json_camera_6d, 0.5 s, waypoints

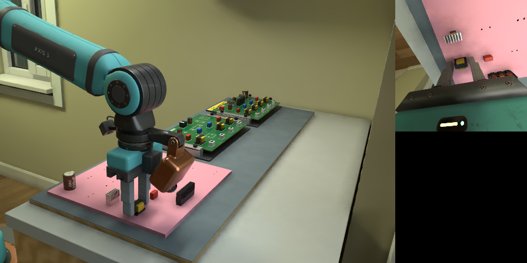R -118 138 707, -5 94 33, 45 -28 85, 38. Camera 409, 5 -94 -33
{"arm": {"position": [-0.118, 0.138, 0.707], "rotation": [-0.889, -0.195, 0.414, 0.455, -0.276, 0.847], "gripper": 0.038}}

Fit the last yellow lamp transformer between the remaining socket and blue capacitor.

{"arm": {"position": [-0.118, 0.135, 0.706], "rotation": [-0.889, -0.196, 0.413, 0.455, -0.277, 0.847], "gripper": 0.000}}
